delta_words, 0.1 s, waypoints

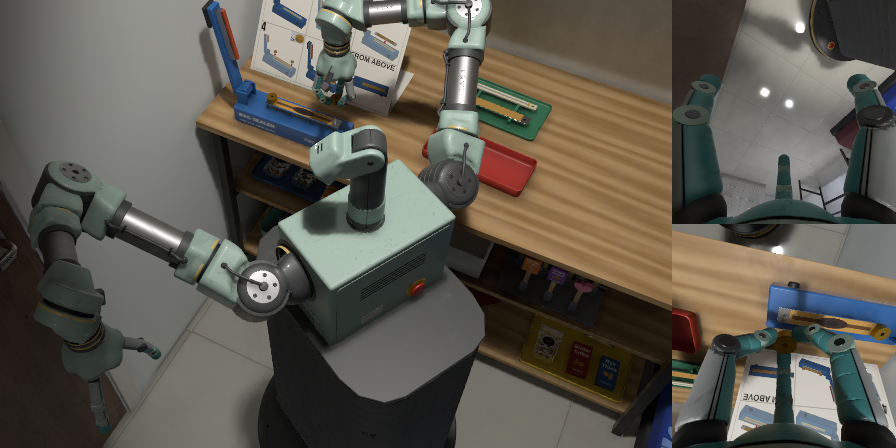R 12 1240 1294, 0 100 -1, -69 1 72, 21, tips 0 -17 146, 17 9 146, -17 9 146. L -365 1136 518, 0 100 0, 82 0 57, 142, tips 0 82 147, 71 -41 147, -71 -41 147. Camera 2187, 1 80 59, 100 -1 0

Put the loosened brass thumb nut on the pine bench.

R right 7 down 2 near 3 cw 6 close 15t500515493i480489489m521488487 L right 0 ccw 1
